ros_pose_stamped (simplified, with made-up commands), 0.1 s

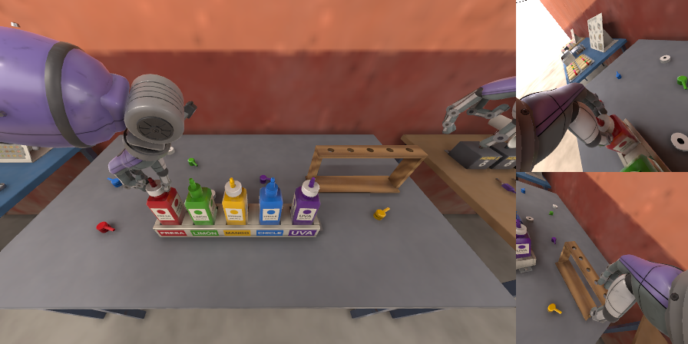R 489 -442 287, 0 0 -100, 87 49 0, 46, tips 15 16 124, 24 77 125, 6 77 125, -10 40 66. L 437 238 183, 0 0 -100, -16 -99 0, 35, tips 15 -21 125, 23 -71 125, 6 -70 125, -10 -40 66. Base. Head 0 45. Camera 177 -1 486, 71 0 -71, 0 -100 0
right_pose: {position: {x: 0.4889, y: -0.4421, z: 0.2872}, orientation: {x: -0.505, y: -0.863, z: 0.003, w: 0.000}}
right_gripper: {position: 0.0459}
right_thumb: {thumb_x: 0.0145, thumb_y: 0.0161, thumb_z: 0.1239}
right_index: {index_x: 0.0235, index_y: 0.0770, index_z: 0.1253}
right_middle: {middle_x: 0.0060, middle_y: 0.0771, middle_z: 0.1252}
right_ring: {ring_x: -0.0099, ring_y: 0.0404, ring_z: 0.0657}
left_pose: {position: {x: 0.4366, y: 0.2384, z: 0.1833}, orientation: {x: 0.997, y: -0.082, z: 0.001, w: 0.000}}
left_gripper: {position: 0.0346}
left_thumb: {thumb_x: 0.0148, thumb_y: -0.0210, thumb_z: 0.1245}
left_index: {index_x: 0.0234, index_y: -0.0708, index_z: 0.1252}
left_middle: {middle_x: 0.0063, middle_y: -0.0704, middle_z: 0.1255}
left_ring: {ring_x: -0.0098, ring_y: -0.0405, ring_z: 0.0658}
base: {forward: 0.0000, left: 0.0000, turn_left: 0.000}
head: {pan: 0.000, tilt: 0.786}

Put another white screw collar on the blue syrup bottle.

right_pose: {position: {x: 0.4889, y: -0.4416, z: 0.2875}, orientation: {x: -0.505, y: -0.863, z: 0.003, w: 0.000}}
right_thumb: {thumb_x: 0.0141, thumb_y: 0.0158, thumb_z: 0.1239}
right_ring: {ring_x: -0.0099, ring_y: 0.0402, ring_z: 0.0655}
left_pose: {position: {x: 0.4366, y: 0.2394, z: 0.1833}, orientation: {x: 0.959, y: -0.283, z: 0.000, w: 0.000}}
left_gripper: {position: 0.0174}
left_thumb: {thumb_x: 0.0158, thumb_y: -0.0330, thumb_z: 0.1215}
left_index: {index_x: 0.0234, index_y: -0.0668, index_z: 0.1242}
left_middle: {middle_x: 0.0063, middle_y: -0.0654, middle_z: 0.1235}
left_ring: {ring_x: -0.0098, ring_y: -0.0405, ring_z: 0.0638}
base: {forward: 0.0002, left: 0.0001, turn_left: 0.000}
